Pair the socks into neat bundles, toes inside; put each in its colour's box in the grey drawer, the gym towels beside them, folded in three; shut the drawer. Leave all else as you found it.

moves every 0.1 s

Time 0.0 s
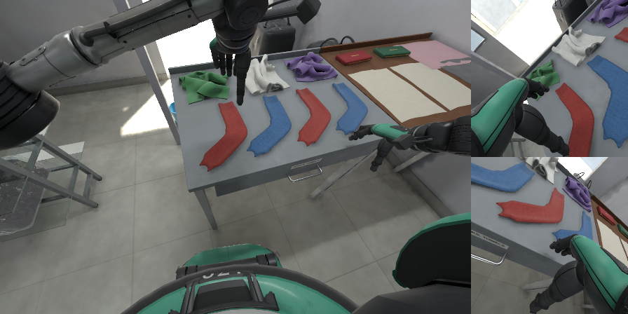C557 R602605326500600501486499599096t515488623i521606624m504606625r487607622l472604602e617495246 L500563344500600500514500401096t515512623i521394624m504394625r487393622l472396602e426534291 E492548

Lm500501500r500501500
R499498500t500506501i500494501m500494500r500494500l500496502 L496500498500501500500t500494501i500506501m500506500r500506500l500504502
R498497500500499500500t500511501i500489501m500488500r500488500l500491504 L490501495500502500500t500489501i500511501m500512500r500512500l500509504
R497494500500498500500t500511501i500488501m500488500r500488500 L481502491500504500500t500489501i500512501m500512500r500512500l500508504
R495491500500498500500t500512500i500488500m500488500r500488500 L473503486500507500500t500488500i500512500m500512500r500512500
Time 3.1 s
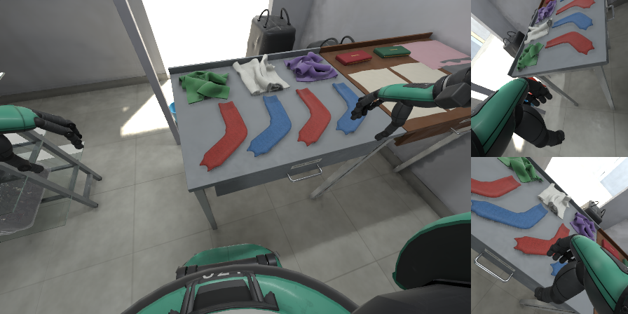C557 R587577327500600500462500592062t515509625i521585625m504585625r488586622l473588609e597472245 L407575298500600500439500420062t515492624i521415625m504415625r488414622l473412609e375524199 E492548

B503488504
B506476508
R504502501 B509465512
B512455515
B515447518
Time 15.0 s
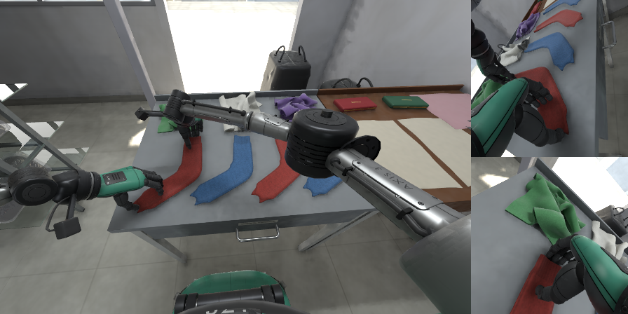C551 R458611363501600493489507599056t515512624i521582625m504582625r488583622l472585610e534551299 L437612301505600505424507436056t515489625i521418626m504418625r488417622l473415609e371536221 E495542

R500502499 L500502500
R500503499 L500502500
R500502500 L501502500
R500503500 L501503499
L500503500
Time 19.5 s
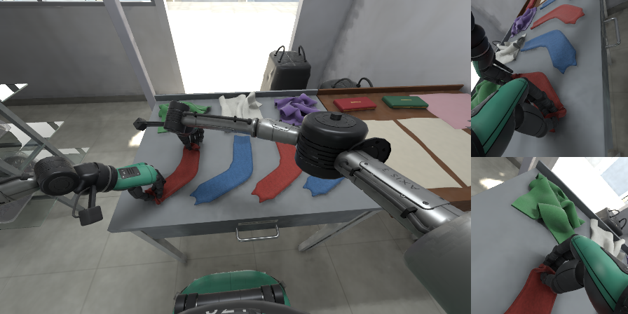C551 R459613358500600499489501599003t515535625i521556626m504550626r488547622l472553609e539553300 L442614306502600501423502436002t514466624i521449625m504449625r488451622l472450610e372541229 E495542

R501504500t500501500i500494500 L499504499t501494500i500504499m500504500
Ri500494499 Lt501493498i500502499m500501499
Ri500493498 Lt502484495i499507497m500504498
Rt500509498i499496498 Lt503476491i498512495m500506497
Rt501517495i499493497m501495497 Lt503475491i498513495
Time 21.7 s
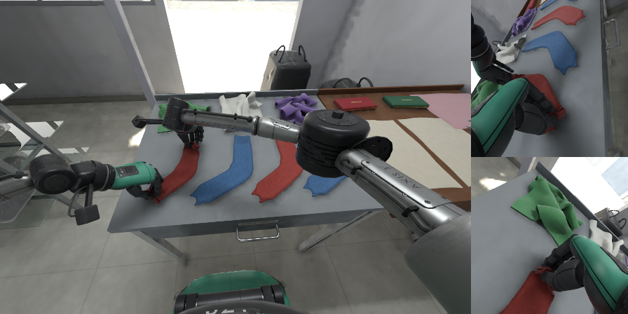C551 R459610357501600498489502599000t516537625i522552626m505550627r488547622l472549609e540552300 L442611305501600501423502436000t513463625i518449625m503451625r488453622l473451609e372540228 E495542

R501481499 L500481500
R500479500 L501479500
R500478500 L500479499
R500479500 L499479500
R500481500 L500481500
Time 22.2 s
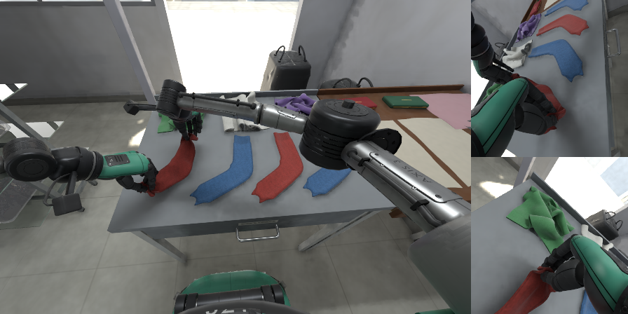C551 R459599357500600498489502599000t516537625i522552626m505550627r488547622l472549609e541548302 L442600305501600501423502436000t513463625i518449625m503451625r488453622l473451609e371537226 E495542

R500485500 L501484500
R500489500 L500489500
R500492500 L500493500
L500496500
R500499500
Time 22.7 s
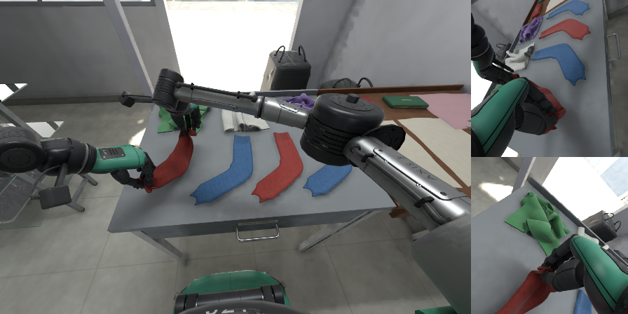C551 R459595357500600498489502599000t516537625i522552626m505550627r488547622l472549609e542546302 L442596305501600501423502436000t513463625i518449625m503451625r488453622l473451609e371536225 E495542

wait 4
L500501499
hold
hold
L501500500
hold
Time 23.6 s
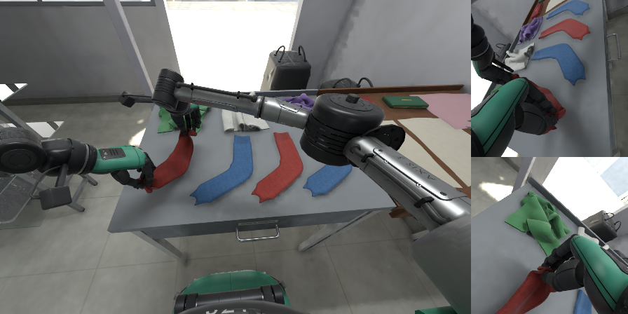C551 R459595357501600498489502599000t516537625i522552626m505550627r488547622l472549609e541546302 L442596305501600501423502436000t513463625i518449625m503451625r488453622l473451609e371536225 E495542

R501499500 L501499500
R503496500e503494502 L503496500
R507492501 L507492500
R512486501 L512486501
R517483501 L517483501
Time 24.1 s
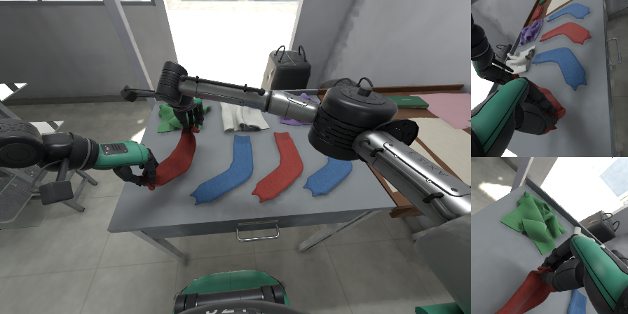C551 R462591358500600499489501599000t516537625i522552626m505550627r488547622l472549609e545543303 L446592305501600501423502436000t513463625i518449625m503451625r488453622l473451609e372536227 E495542

R524485502 L524485502
R530491503 L530490503
R533495504 L533494504
R534497505 L534497504
R534499505e530498498 L534499504e510510532
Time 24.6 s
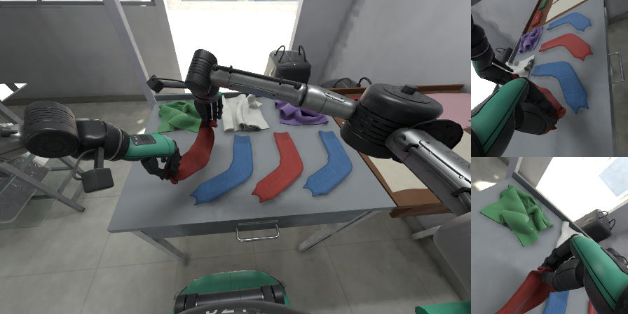C551 R479587359500600499489501599000t516537625i522552626m505550627r488547622l472549609e559543304 L462588307501600501423502436000t513463625i518449625m503451625r488453622l473451609e374542240 E495542

R534499504 L533499504
R534499504 L533499504
R534499504 L534499504
R534499505 L534499505
R534499505 L533499504
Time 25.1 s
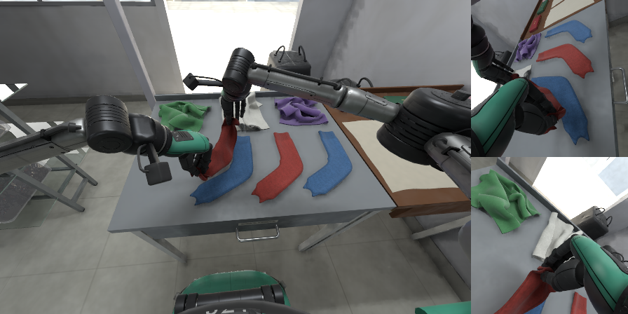C551 R497587362500600499489501599000t516537625i522552626m505550627r488547622l472549609e575543301 L480588310501600501423502436000t513463625i518449625m503451625r488453622l473451609e383548258 E495542

R534499505e527497491 L533499503
R534499504e526496490 L533499503
R535499503e526497489 L533499503
R534499503 L533499503
R534500502 L534500502
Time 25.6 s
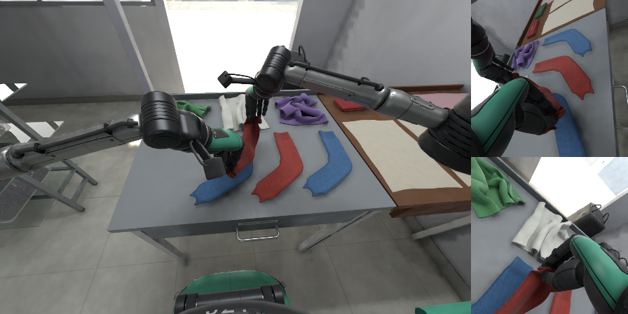C551 R515586364500600499489502599000t516537625i522552626m505550627r488547622l472549609e589542295 L498588312501600501423502436000t513463625i518449625m503451625r488453622l473451609e396552273 E495542

R534499502 L534499502e528501523
R535500501 L533499501
R535500500 L533500500
R534500499 L534500498
R534500498 L534501497
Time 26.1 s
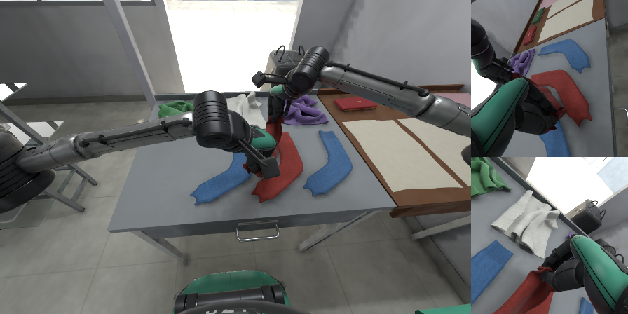C551 R534586364501600499489501599000t516537625i522552626m505550627r488547622l472549609e602542287 L516588312501600501423502436000t513463625i518449625m503451625r488453622l473451609e412553284 E495542

R534502497e520496482 L533503497
R533505497e519497481 L533505497
R533508497e517497482 L533507496
R532510497 L532509495
R529509497 L528509496
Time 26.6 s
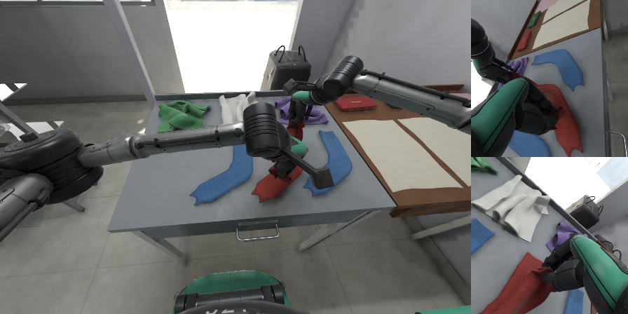C551 R552590362501600498489502599000t516537625i522552626m505550627r488547622l472549609e611540277 L533591311501600501423502436000t513463625i518449625m503451625r488453622l473451609e428555289 E495542

R524507497 L523508497
R517505497 L516506497
R511503498 L510503498
R505501499 L505501499
hold
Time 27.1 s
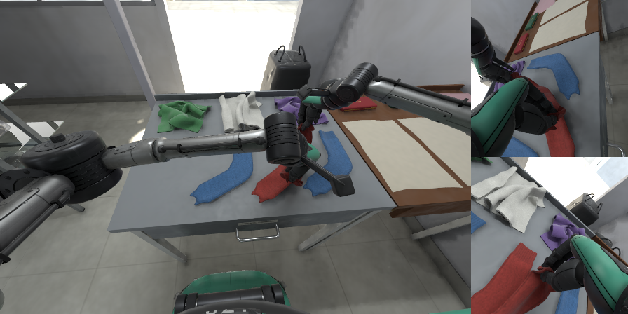C551 R559592361501600498489502599000t516537625i522552626m505550627r488547622l472549609e615540272 L540594310502600501423502436000t513463625i518449625m503451625r488453622l473451609e436557290 E495542

hold
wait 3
R499502499 L500502500
R499505499 L500504500
R498508498 L500507499
R497509498 L499509499
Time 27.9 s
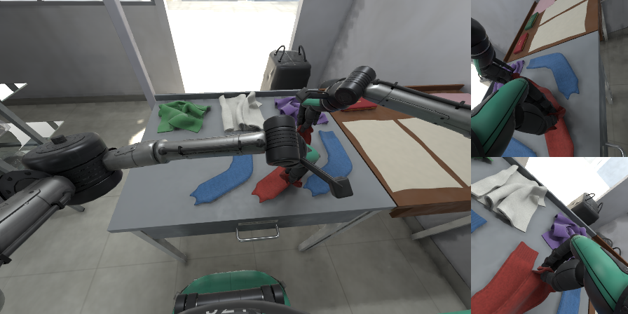C551 R558594361501600498489502599000t516537625i522552626m505550627r488547622l472549609e615541272 L540595310502600501423502436000t513463625i518449625m503451625r488453622l473451609e436558290 E495542

R494511500 L496510501
R491511502 L493510502e493500498
R489510503 L490509503
R488509503 L488508504
R489510503 L488509504
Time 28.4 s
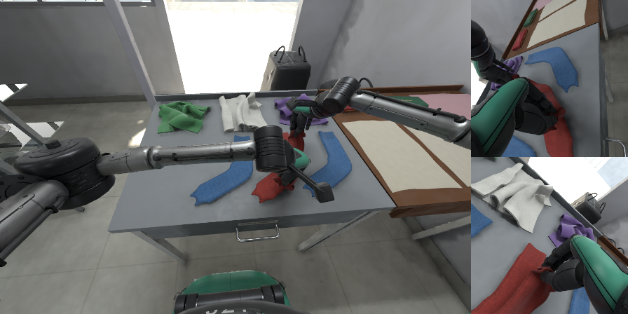C551 R553600362501600498489502599000t516537625i522552626m505550627r488547622l472549609e612544275 L536601311502600501423502436000t513463625i518449625m503451625r488453622l473451609e432559289 E495542

R489510503 L489510504
R490510503 L489511504
R490511503 L490511503
R492512503 L491512502
R492513502 L493513502
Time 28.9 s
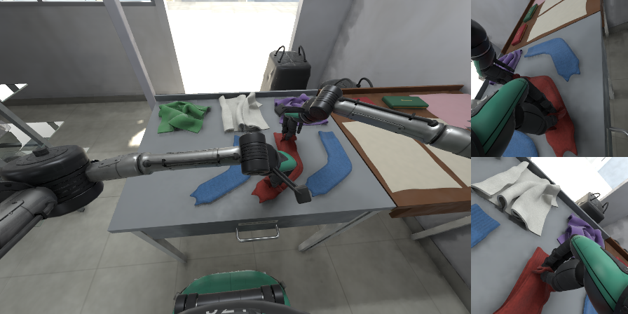C551 R548606364501600498489502599000t516537625i522552626m505550627r488547622l472549609e609547279 L530607313502600501423502436000t513463625i518449625m503451625r488453622l473451609e426562286 E495542

R495512501 L494512502
R496510501 L496510501
R498507501 L498507500
R499505500 L499504500
L499502500
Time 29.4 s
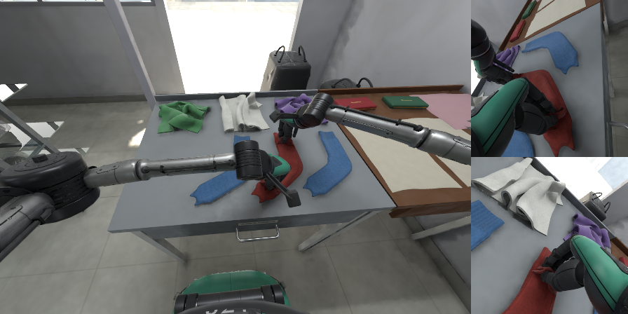C551 R546611365501600498489502599000t516537625i522552626m505550627r488547622l472549609e607549280 L529612313502600501423502436000t513463625i518449625m503451625r488453622l473451609e425564285 E495542

R500501500
L500500500
hold
Rt502523491m500492496r500501500 Li502514495l499500500
R499501501t501512495i499499498m499502498r499510501l497508502 L499500499t503488496i503503499m501496500r499491501l497491502
R499502502t500489500i500518501m499516500r498524502l497522503 L498501498t502511500i502481502m500483501r499476502l496476503
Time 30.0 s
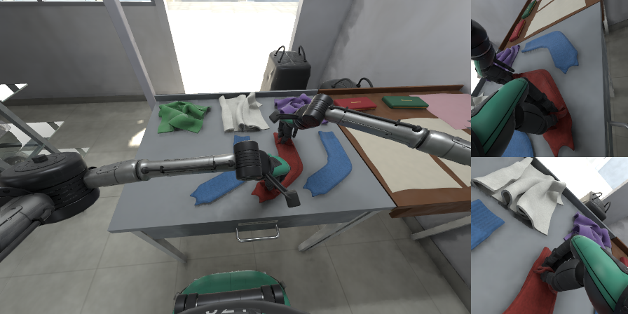C551 R546612365501600498489502599000t516538625i522553626m504551626r487549622l471551610e607549280 L528612313502600501423502436000t514463625i522450626m503450625r487451622l472449610e425564285 E495542

R499501503t499473500i499529500m500536501r498534501l500534500 L497502498t501527500i500470501m500464501r500468500l500466500
R500500503t499468501i499526500m501530500r500529499l502526499 L497501498t501532500i499466498m501470500r500470499l502472498
R500499503t499471499i499520499m501520499r502516498l502515498 L498500498t500521500i499479498m501482499r501483498l503484497
R500500503t500487499i500509499m500511497r502507498l502508498 L498499498t500508499m501493498r500492499l502493498
R500500503t500498500m500508498 L498500498i500498500
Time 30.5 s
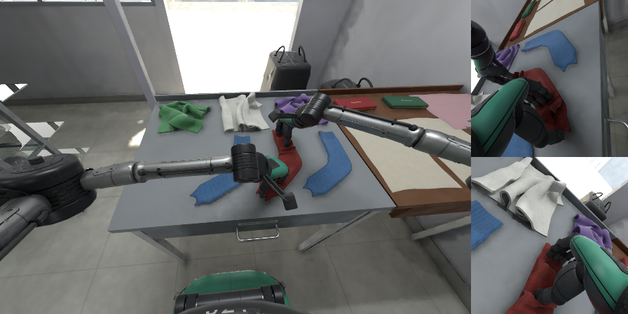C551 R546612367501600498489502599066t515504624i521585626m504585625r487584622l471585610e606549281 L527613312502600501423502436061t515492625i521415626m504416626r487415622l472414609e423564284 E495542

R500500503t500504500i500501500m500502499 L498500498m500498500r500499500
R499499503m500498501 L498500498
R499499503 L497499498
L497499498
R500500502 L498500498
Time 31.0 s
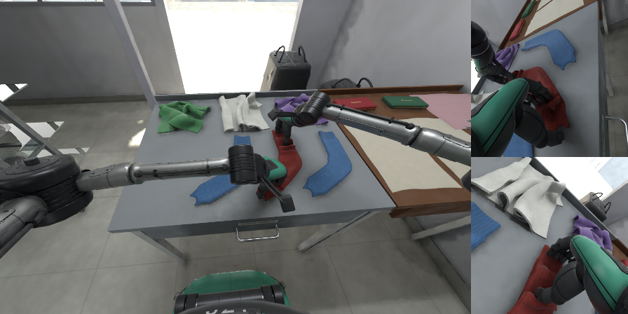C551 R546612368501600498489502599063t515508624i521586625m504586625r488586622l472588609e605549282 L526613311502600501423502436062t515492624i521414626m504414625r487414622l473412609e422564284 E495542

R500500503 L498500498
R499500503 L498500497
R499499503 L497500498
R500499503 L497500498
R500500503 L498499498
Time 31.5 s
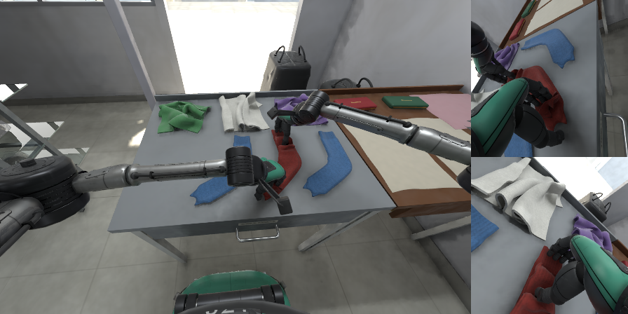C551 R546612370501600498489502599063t515508624i521586625m504586625r488586622l472588609e604550283 L524613310502600501423502436062t515492624i521414626m504414625r487414622l473412609e421564283 E495542

R500500503 L498499497
R500500503 L498500498
R499499503 L497500498
R499496502 L498496498
R500492501 L499492499
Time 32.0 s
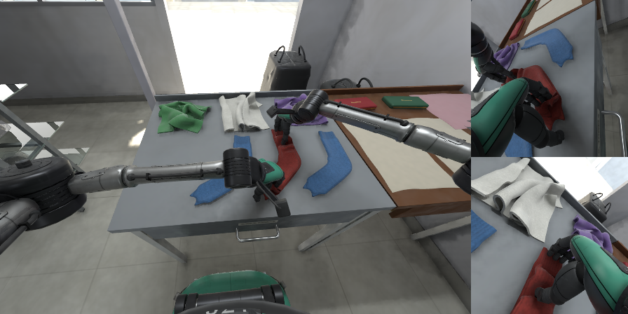C551 R545612371501600498489502599063t515508624i521586625m504586625r488586622l472588609e603550284 L523612309502600501423502436062t515492624i521414626m504414625r487414622l473412609e419564283 E495542

R500489501 L499489499
R500488501 L499489499e499492504
Re501494501 L500493499
R500498500 L500497500
hold
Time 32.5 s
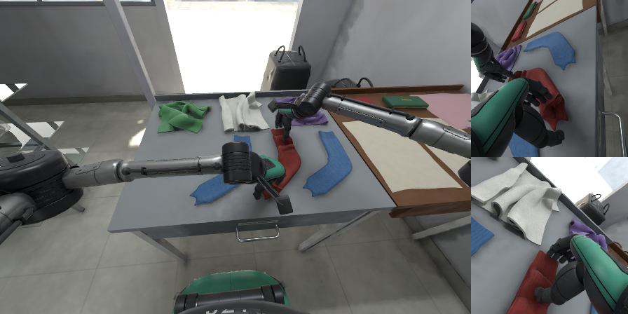C551 R545607372501600498489502599063t515508624i521586625m504586625r488586622l472588609e604547284 L523608309502600501423502436062t515492624i521414626m504414625r487414622l473412609e419562284 E495542

hold
R501495499 L501500501501499500500t500496500i500502500m500503500r500503500l500504500
R503489499501500500500 L502499502501498500500t500494500i500504500m500505500r500505500l500506500
R506482500501501500500 L503499503501496499500i500504500m500505500
R510479500 L504499505501495499500i500504500m500504500r500504500
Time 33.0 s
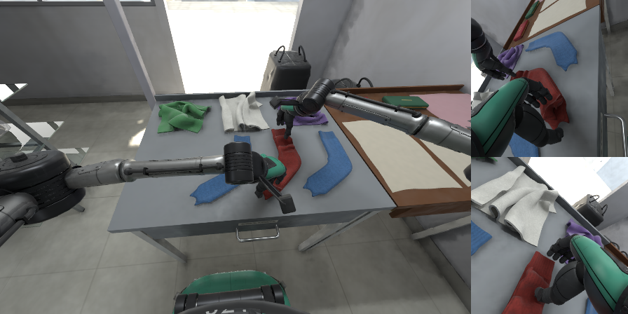C551 R547603371501600499490501599063t515508624i521586625m504586625r488586622l472588609e605546283 L524608310502600502425503433054t515487624i521418626m504419626r487418622l473418609e420562284 E495542

R517480500501501501500 L503500504501495499500t500497500i500501500m500501500
R525485501 L502501503501496499500t500490499i500505499m500503499
R531491503 L502502501501498499500t500499500i500501500m500501500
R533494505 L501503501t500502500i500501500
R533496506 L501504500
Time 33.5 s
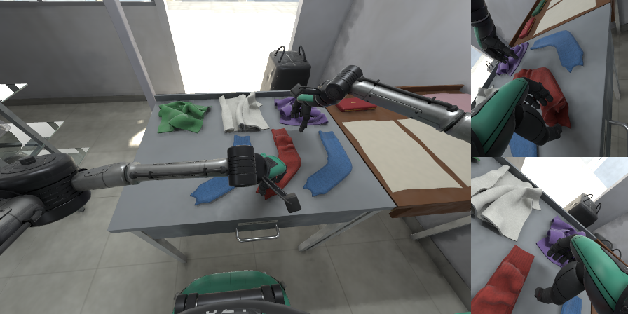C551 R560596373500600500491500600063t515508624i521586625m504586625r488586622l472588609e610543278 L525609312503600504429505429047t515483624i521421625m504421625r487420622l473418609e421564284 E495542

R532498507 L500505500
R529498507 L500505500
R524499506 L500504500
R518499504 L500502500
R511500502e502496499 L500501500
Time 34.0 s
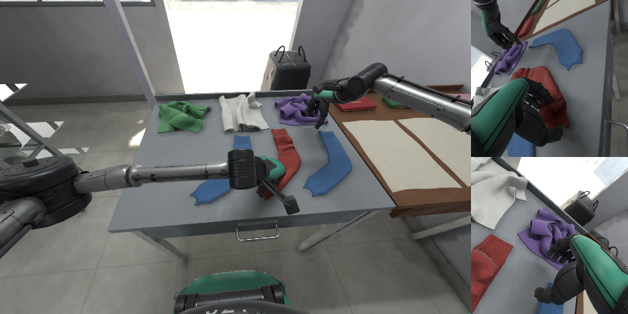C551 R574596376500600500491500600063t515508624i521586625m504586625r488586622l472588609e613543275 L525611312504600504429505429049t515485624i521421625m504421625r487420622l473418609e421565283 E495542

R506499501 L500501500
hold
R500499500
hold
hold
L500501500
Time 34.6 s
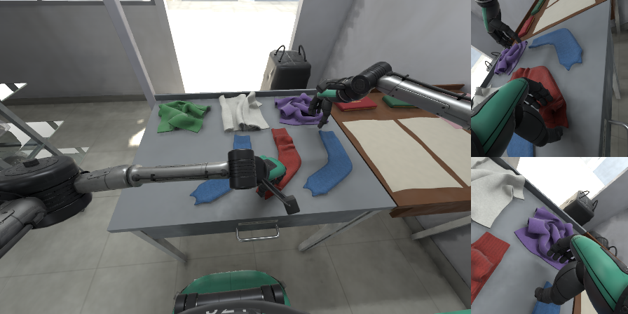C551 R576595376500600500491500600063t515508624i521586625m504586625r488586622l472588609e613541274 L525611311503600504429505429049t515485624i521421625m504421625r487420622l473418609e421565283 E495542

L500502500
L500503500
L499503500
L499503499
L500503499
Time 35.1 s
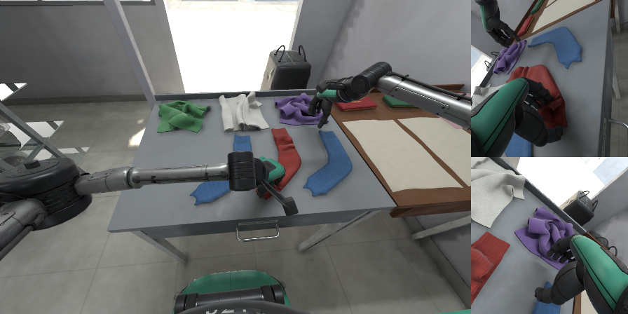C551 R576595376500600500491500600063t515508624i521586625m504586625r488586622l472588609e613541274 L525613311503600504429505429049t515485624i521421625m504421626r487420622l473418609e421565283 E495542

L501502500
L500502500
hold
L500501500
hold
Li500501500
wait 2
L500501500
L500502500
Lm499500500
hold
L500503500t500500501
Lm500499500
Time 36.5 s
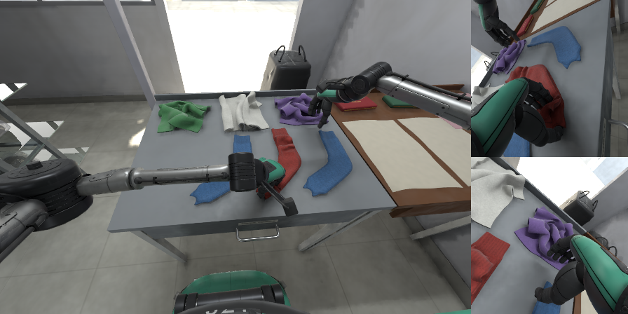C551 R576595376500600500491500600063t515508624i521586625m504586625r488586622l472588609e613541275 L525613312504600504429505429049t515485624i521421625m503422625r487421622l473418609e422566283 E495542

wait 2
Lt500495500i500505500m500505500r500505500l500506500
L501503501
L501503502i500505500r500505500l500506500
L502503502t500494500i500505500m500505500r500506500l500506500
L502503503i500505500m500505500r500506500l500506500
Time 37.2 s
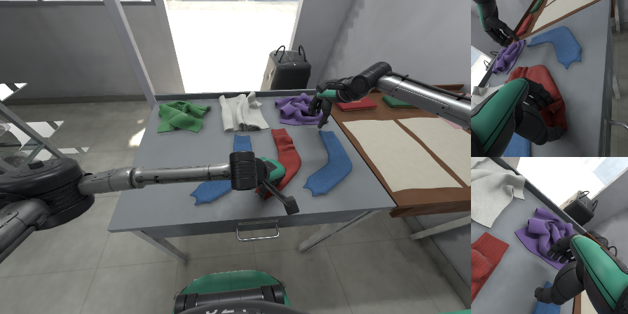C551 R576595376500600500491500600063t515508624i521586625m504586625r488586622l472588609e613541275 L526613312503600504429505429043t515484625i521427625m504427625r487427622l472426609e423566283 E495542

L502502503i500505500r500506500l500505500
L502502503t500493499i500505500m500505500r500506500l500505500
L502503502t500493499i500505500m500504500r500506500l500505500
L502503502t500493500i500505500m500504501r500506500l500505500
L501502502t500495500i500505500m500504500r500506500l500505500
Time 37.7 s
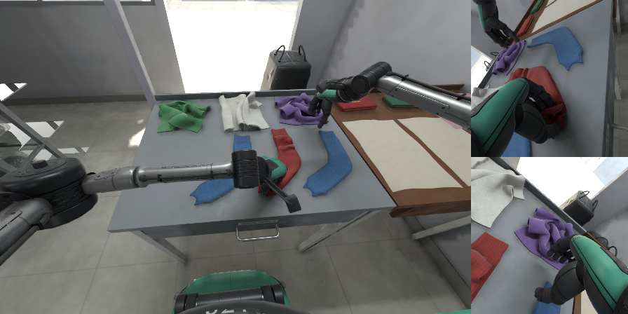C551 R576595376500600500491500600063t515508624i521586625m504586625r488586622l472588609e613541274 L527613313504600504429505429028t515477624i521434625m504434625r487436622l472434609e424566284 E495542

L501503502t500495500i500505500m500504500r500506500l500505500
L502503502t500494500i500506500m500505500r500506500l500505500
L502503502t500494500i500506500r500506500l500505500
L501503502t500494500i500506500m500504501r500506500l500505500
L501503502t500494500i500506500m500504501r500506499l500505500
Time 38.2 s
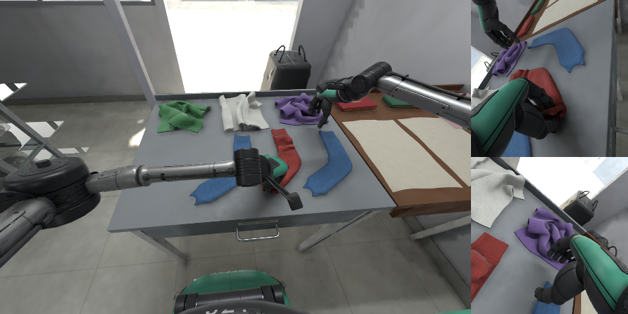C551 R576595376500600500491500600063t515508624i521586625m504586625r488586622l472588609e613541274 L528613315504600504429506429013t515469625i521442626m504441625r487445622l472442609e425566284 E495542

L501503502t500494500i500506500m500504501r500506499l500505500
Lt500494500i500507500m500505500r500506500l501505500
L500504500t501493500i500507499m500505500l501505500
Lt501492499i500508498m500506500l500505500
Lt501491499i500504499m500505500l500503500
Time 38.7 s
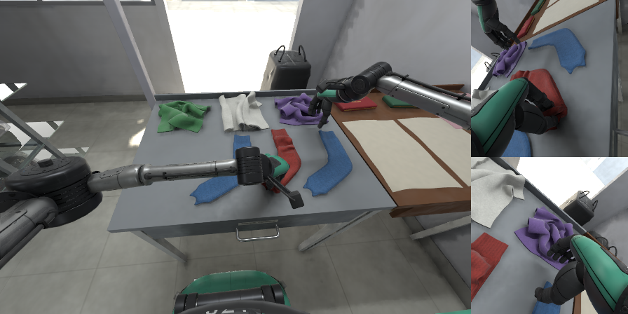C551 R576595376500600500491500600063t515508624i521586625m504586625r488586622l472588609e613541275 L529613315504600504429506430003t514465626i521448626m504448626r487453622l472450609e425566284 E495542

L499503499t501495499m500503500
Lt502485496i499508497m500502499
Lt503477492i499513495m501504497
Lt503471489i498516494m501506497
hold
hold
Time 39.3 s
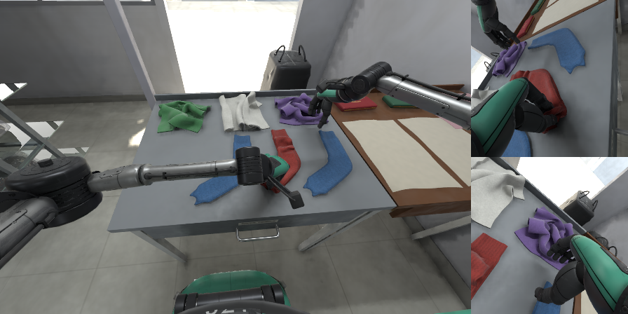C551 R576595376500600500491500600063t515508624i521586625m504586625r488586622l472588609e613541275 L529613315504600504429506430000t512464626i517448626m504450625r487453622l472451609e425566284 E495542

hold
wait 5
L499501501
L499498501
L500494501
L502489502
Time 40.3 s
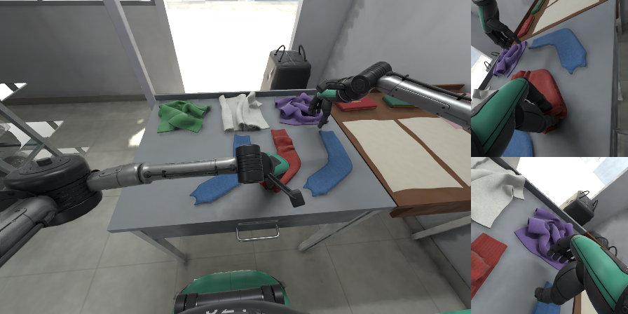C551 R576595376500600500491500600063t515508624i521586625m504586625r488586622l472588609e613541274 L529612315503600504429505429000t512464626i517449625m504450625r487453622l472451609e425565284 E495542

L504486503
L505485504
L506486505
L507487507
L508489508
